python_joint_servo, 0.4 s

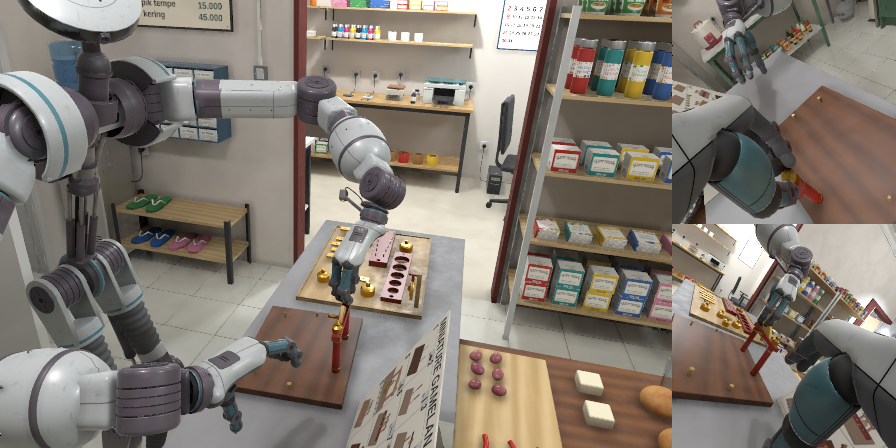R joints 22 50 -2 97 108 -66 -64, 620 -355 995, 22 44 -87, 37 79 49, 119, tips 21 -14 152, 30 130 154, 6 130 154. L joints 105 29 -108 85 126 -52 -61, 687 -18 1013, -1 2 -100, 18 98 2, 18, tips 22 -39 153, 34 -77 155, 9 -77 155. Torso joints 544. Base. Camera 909 -969 1620, -24 88 -41, 96 28 4
right.servo_j([0.385, 0.878, -0.042, 1.695, 1.891, -1.157, -1.118])
right.gripper.move(0.119)
right.move_thumb(0.021, -0.014, 0.152)
right.move_index(0.030, 0.130, 0.154)
right.move_middle(0.006, 0.130, 0.154)
left.servo_j([1.826, 0.504, -1.889, 1.482, 2.205, -0.900, -1.062])
left.gripper.move(0.018)
left.move_thumb(0.022, -0.039, 0.153)
left.move_index(0.034, -0.077, 0.155)
left.move_middle(0.009, -0.077, 0.155)
torso.move(0.544)
base.move(0.000, 0.000, 0.000)

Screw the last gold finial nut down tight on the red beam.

right.servo_j([0.384, 0.877, -0.045, 1.692, 1.890, -1.158, -1.119])
right.move_middle(0.006, 0.130, 0.155)
left.servo_j([2.011, 0.521, -2.155, 1.681, 2.005, -0.468, -0.405])
left.gripper.move(0.019)
left.move_thumb(0.022, -0.038, 0.153)
left.move_index(0.034, -0.078, 0.155)
